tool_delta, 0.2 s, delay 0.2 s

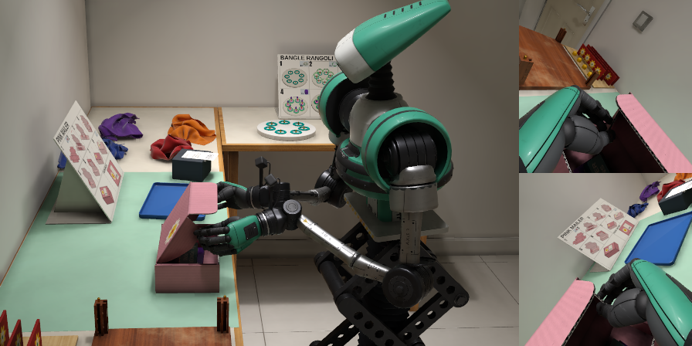R -141 736 1756, -91 25 -34, -35 0 94, 0, tips 14 39 124, 21 55 126, 5 53 124, -13 56 120, -27 60 109. L -117 741 1574, -92 25 30, 31 0 95, 5, tips 15 -38 124, 20 -61 128, 5 -55 125, -12 -55 120, -27 -51 109. Base. Camera 1688, 1 35 94, 100 -3 0

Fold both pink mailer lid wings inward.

R475492497502499500499t500518493i499482492m500490494r500500500l500500500 L473506499497499500495t501480492i500526489m500505497r500501500l500500500 B500500500
